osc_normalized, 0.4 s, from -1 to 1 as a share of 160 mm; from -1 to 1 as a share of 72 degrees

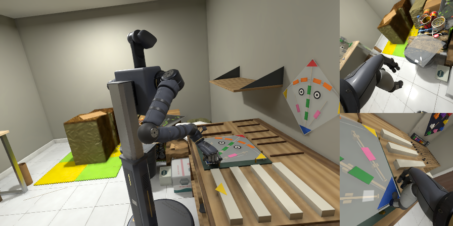R 108 -418 875, 0 -8 -100, -8 -99 8, 18, tips 17 24 106, 17 70 108, 7 43 74, -10 40 66, -22 39 59. L 400 440 1064, 0 0 -100, 0 -100 0, 33, tips 15 -23 125, 24 -71 126, 6 -71 125, -10 -40 66, -21 -39 59. Base. Camera -640 -823 1427, 71 65 -27, 65 -76 -11

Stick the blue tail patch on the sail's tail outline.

[-0.027, -0.080, 0.213, 0.001, 0.001, -0.021, 0.81, -0.006, 0.053, -0.022, 0.007, -0.044, -0.020, 0.000, 0.000, -0.019, 0.000, 0.000, -0.020, 0.004, -0.001, -0.017, 0.000, 0.000, 0.000, 0.000, 0.000, 0.000, 0.32, 0.000, 0.000, 0.000, 0.000, 0.000, 0.000, 0.000, 0.000, 0.000, 0.000, 0.000, 0.000, 0.000, 0.000, 0.000, 0.000, 0.000, 0.000]
